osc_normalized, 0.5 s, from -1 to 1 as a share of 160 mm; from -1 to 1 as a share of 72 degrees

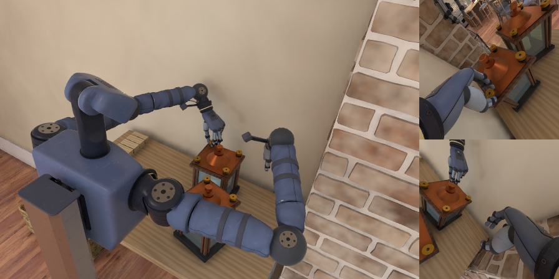R 476 -365 1204, 5 2 -100, 94 34 6, 37, tips 15 21 125, 23 72 125, 6 73 125, -10 40 66, -21 39 59. L 613 -68 1072, -1 -5 -100, 31 95 -5, 18, tips 16 -31 124, 24 -62 125, 6 -64 125, -10 -43 56, -22 -42 51. Base. Camera -450 -606 1994, 71 36 -61, 51 -86 7

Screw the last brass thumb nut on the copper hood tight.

[0.000, 0.000, 0.000, 0.000, 0.000, 0.000, 0.24, 0.000, 0.000, 0.000, 0.000, 0.000, 0.000, 0.000, 0.000, 0.000, 0.000, 0.000, 0.000, 0.000, 0.000, 0.000, 0.003, -0.001, -0.004, 0.003, 0.004, 0.015, 0.93, 0.013, 0.066, 0.026, 0.005, -0.023, 0.009, 0.002, -0.032, 0.015, 0.000, 0.000, 0.000, 0.000, 0.000, 0.000, 0.000, 0.000, 0.000]
